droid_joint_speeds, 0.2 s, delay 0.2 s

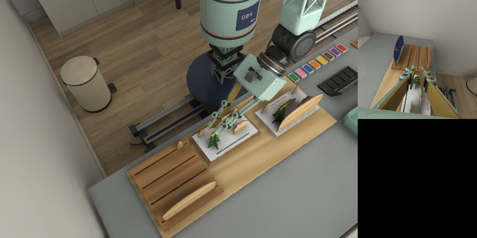R joints 25 44 128 72 -43 -10, 562 -495 176, 0 -71 -70, -100 0 0, 16. Torso joints 149. Camera 895 -783 965, -47 21 -86, 54 84 -8

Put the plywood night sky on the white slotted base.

[0.14, 0.03, -0.45, 0.31, 0.08, -0.59, 0.91, 0.000]
